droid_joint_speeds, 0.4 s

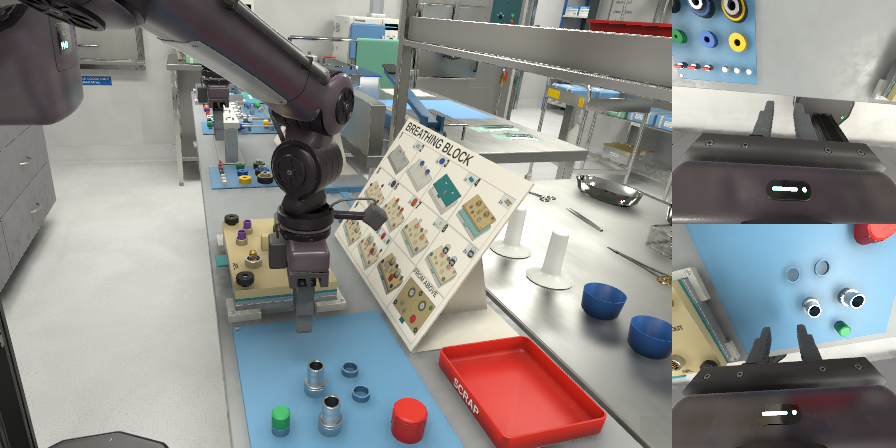R joints 100 59 -125 107 -64 -2 -37, 428 -295 943, 0 0 -100, -11 -99 0, 36. L joints 120 85 -128 118 -82 -1 -58, 368 388 1021, 0 0 -100, 0 -100 0, 27. Torso joints 834. Base. Camera 297 -837 1321, 27 87 -40, 96 -28 6

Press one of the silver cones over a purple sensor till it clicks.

[-0.15, 0.18, 0.05, -0.26, 0.07, 0.01, -0.75, 0.68, 0.00, 0.00, 0.00, -0.01, 0.01, 0.00, -0.01, 0.76, 0.001, 0.000, 0.000, 0.000]
